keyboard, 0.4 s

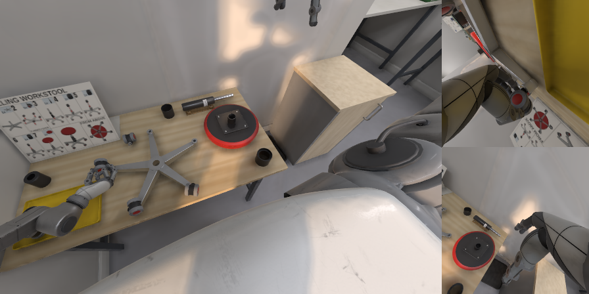R 189 163 515, 0 100 0, -42 0 91, 104, tips 9 -10 133, 26 112 135, 7 113 135, -11 43 72. L -521 655 300, -44 15 89, -88 -28 -39, 40, tips 14 -21 134, 26 -78 135, 4 -76 135, -11 -47 60. Base. Head -25 57. Camera 1412, 0 84 54, 100 0 0

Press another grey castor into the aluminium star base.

L> f5 z2 thumb -7 52 22 index 3 -30 10 middle -1 -26 12
